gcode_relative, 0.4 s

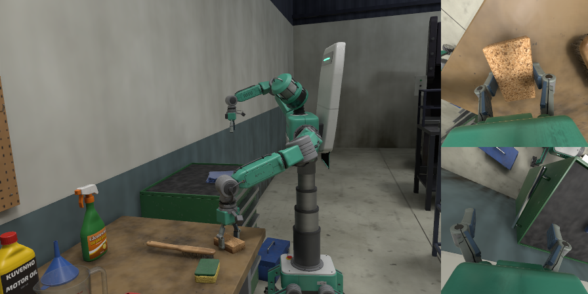R 468 -398 272, 0 0 -100, 0 100 0, 116. L 369 814 18, 0 1 -100, 67 74 1, 60. Base. Camera 213 2010 594, 14 -97 -17, -99 -13 -5

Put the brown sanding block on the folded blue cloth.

T2 G91 G1 X-0.6 Y-1.9 Z2.6 A0.0 B0.0 C0.0 S46.3
